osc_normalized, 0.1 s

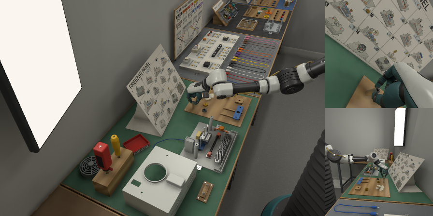R 520 -576 46, -6 -15 -99, 71 -70 6, 2, tips 15 34 124, 16 58 126, 6 44 70, -10 40 62, -21 40 56. Base. Camera 994 415 927, -22 -73 -64, -95 32 -3

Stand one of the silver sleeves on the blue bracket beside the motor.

[0.000, 0.000, 0.000, 0.000, 0.000, 0.000, 1.00, 0.000, 0.000, 0.000, 0.000, 0.000, 0.000, 0.000, 0.000, 0.000, 0.000, 0.000, 0.000, -0.004, 0.001, -0.008, 0.000, 0.000, 0.000]
